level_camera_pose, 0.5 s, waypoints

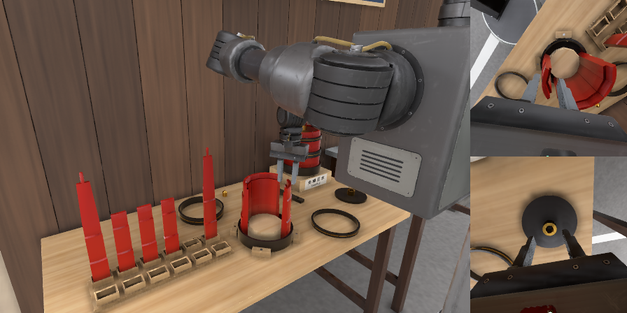R 523 555 1177, 0 100 -1, 84 0 55, 54. L 167 393 859, -2 100 -4, -89 0 46, 35. Base. Camera 631, 0 35 94, 100 0 0
R631639544500600499584500555054 L542598465498600496411500546035 B500500500

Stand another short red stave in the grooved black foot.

L517591449498600497419500558035
